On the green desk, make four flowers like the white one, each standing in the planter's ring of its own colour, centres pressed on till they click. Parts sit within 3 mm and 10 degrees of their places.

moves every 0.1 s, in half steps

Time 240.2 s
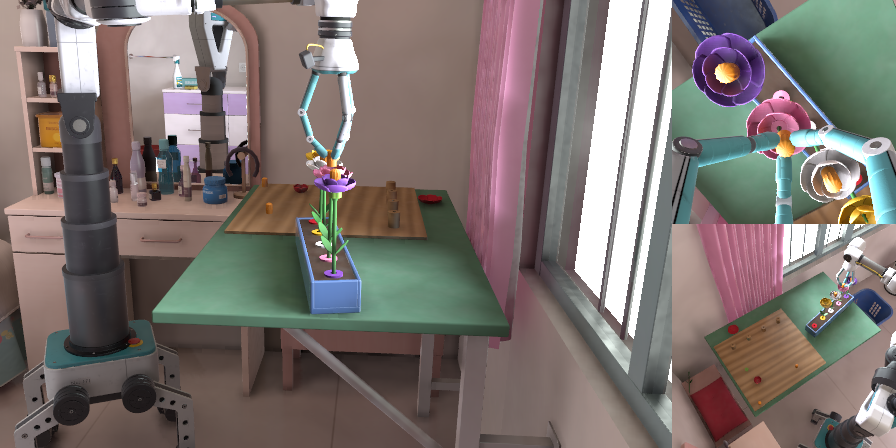C517 R498552540499600503457496590012t500489698i512506698m488507699e405483538

hold
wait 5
R496494500
R498494496i488495496m513492495
R500496494
R499500492
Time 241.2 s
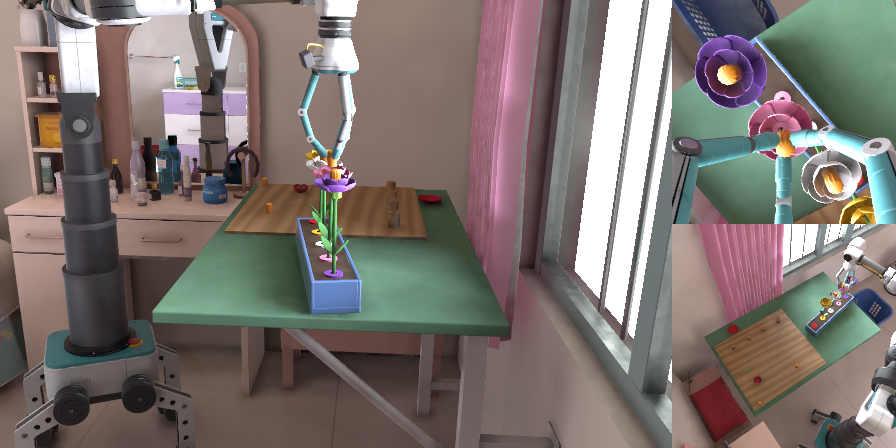C517 R498551539499600503457497590012t500489698i511507699m488507699e405483538

R500504494
R498508496
R498510500
R496510502
R496510502
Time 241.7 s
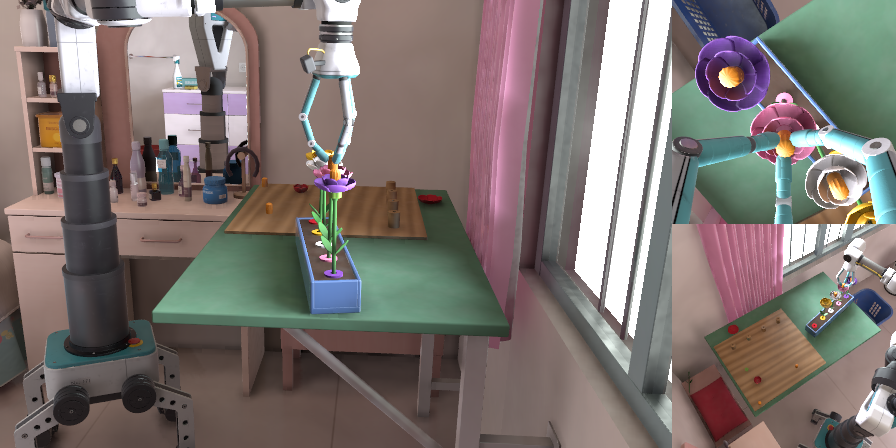C517 R498553538499600503457497590012t500489698i511507699m488507699e405484539

R496512502
R496512500
R496512502
R496508502
R496504502
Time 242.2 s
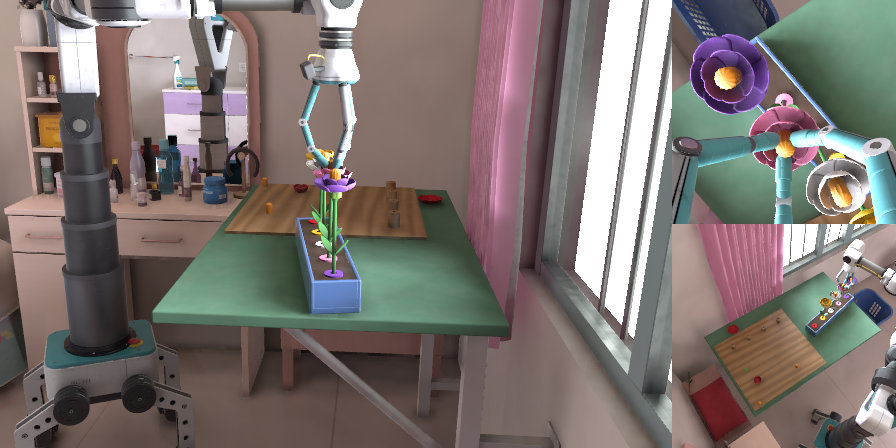C517 R498556538499600503457497590012t500489698i511507698m488507699e405484538

hold
hold
R496498502
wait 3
Ri489494496m514493495
R498498500
R498498500500496500500
R496498502500486500500
R492498503500476500500t500505498i492495497m510495496
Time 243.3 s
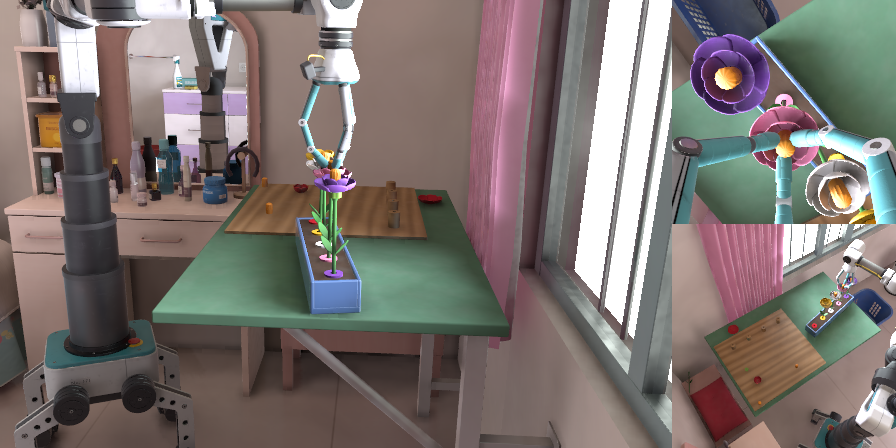C517 R498556538499600503456497590012t500489698i511507698m488507699e405484539

R490498503500470500500t500502499i498499499m503499499
R490498503500470500500t500499500i501500500m499500500
R494498502500478500500i501501500m499501500
hold
hold
